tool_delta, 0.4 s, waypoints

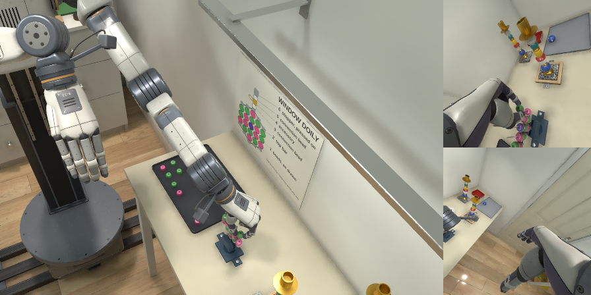R -216 601 523, 0 100 0, 47 0 -88, 96, tips 15 -12 123, 21 106 124, 4 106 125, -13 107 122, -28 104 102. L 103 942 554, 0 100 0, -96 0 28, 5, tips 15 -32 124, 16 -60 125, 7 -45 62, -10 -43 56, -22 -41 51. Camera 1095, 4 74 67, 100 -6 0

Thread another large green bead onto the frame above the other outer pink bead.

R500500500 L500500511500500500495t501489497i502511496m500500500r500500500l501501500
